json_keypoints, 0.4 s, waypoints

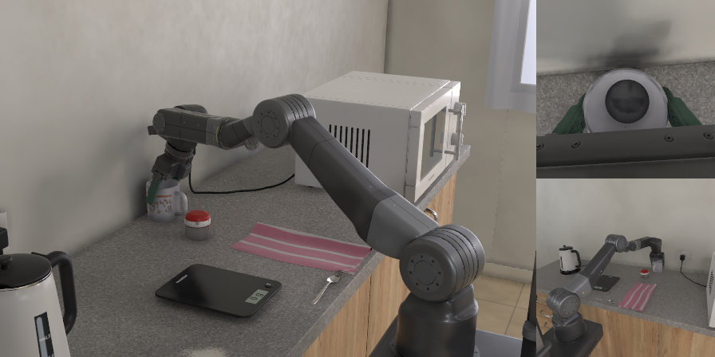R 848 -270 64, 41 0 -91, 0 -100 0, 85. Camera -204 1294 730, 41 -86 -32, -90 -44 1
{"arm": {"points": [799.0, -270.0, 173.8, 847.6, -217.3, 64.1, 847.7, -322.6, 64.0]}}

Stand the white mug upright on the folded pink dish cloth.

{"arm": {"points": [799.7, -269.9, 196.4, 848.0, -222.3, 86.5, 848.4, -317.6, 86.8]}}
